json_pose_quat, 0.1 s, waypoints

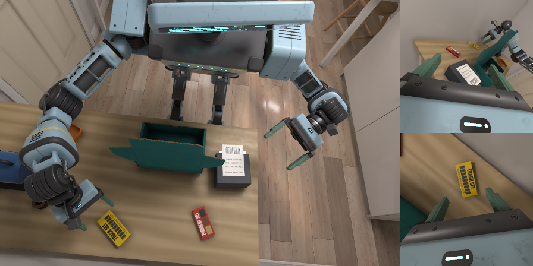R 661 -266 105, 23 31 -92, 77 -64 -2, 86. L 428 261 199, 64 -73 -23, -68 -68 29, 110. Base. Camera 701 -12 888, -40 3 -92, -10 99 8
{"right": {"position": [0.661, -0.266, 0.105], "rotation": [0.093, -0.889, -0.413, -0.172], "gripper": 0.086}, "left": {"position": [0.428, 0.261, 0.199], "rotation": [0.338, 0.754, -0.216, 0.520], "gripper": 0.110}, "base": [0.000, 0.000, 0.000]}

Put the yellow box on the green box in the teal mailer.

{"right": {"position": [0.673, -0.258, 0.100], "rotation": [0.078, -0.892, -0.411, -0.173]}, "left": {"position": [0.428, 0.261, 0.200]}}
